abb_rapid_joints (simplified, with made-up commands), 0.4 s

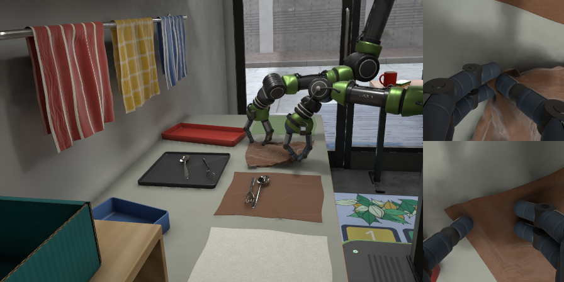R joints -23 10 80 -29 -61 -130, 558 -61 17, 0 0 -100, -94 33 0, 40, tips 0 -29 145, 12 28 147, -12 28 146. L joints -21 -18 112 -20 -59 -149, 397 146 36, 0 0 -100, 100 9 0, 0, tips 0 9 145, 12 -2 146, -12 -4 146. Torso joints 678. Base. Camera 381 1334 515, 24 -91 -33, -97 -24 -6
T_ROB_R: MoveAbsJ [-22.5,9.9,79.8,-28.8,-61.0,-130.1], v10, fine, tool0;
T_ROB_R: g_MoveTo 39.8;
T_ROB_R: Set_thumb [0.0,-29.0,145.4];
T_ROB_R: Set_index [11.5,28.2,146.7];
T_ROB_R: Set_middle [-11.5,27.6,146.4];
T_ROB_L: MoveAbsJ [-21.1,-18.2,112.4,-19.8,-58.9,-149.3], v10, fine, tool0;
T_ROB_L: g_MoveTo 0.0;
T_ROB_L: Set_thumb [0.0,9.5,144.9];
T_ROB_L: Set_index [11.5,-2.1,146.4];
T_ROB_L: Set_middle [-11.5,-4.0,146.4];
Set_torso [678.5];
Set_base [0.0,0.0,0.0];

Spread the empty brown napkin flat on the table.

T_ROB_R: MoveAbsJ [-22.0,9.7,80.1,-28.6,-60.7,-130.6], v10, fine, tool0;
T_ROB_R: g_MoveTo 39.6;
T_ROB_R: Set_thumb [0.0,-29.1,145.4];
T_ROB_R: Set_index [11.5,28.1,146.8];
T_ROB_R: Set_middle [-11.5,27.8,146.4];
T_ROB_L: MoveAbsJ [-22.3,-21.3,114.1,-20.9,-58.1,-147.5], v50, fine, tool0;
T_ROB_L: Set_thumb [0.0,-6.0,137.7];
T_ROB_L: Set_index [11.5,10.1,140.3];
T_ROB_L: Set_middle [-11.5,8.2,140.5];
Set_base [0.1,0.1,0.0];
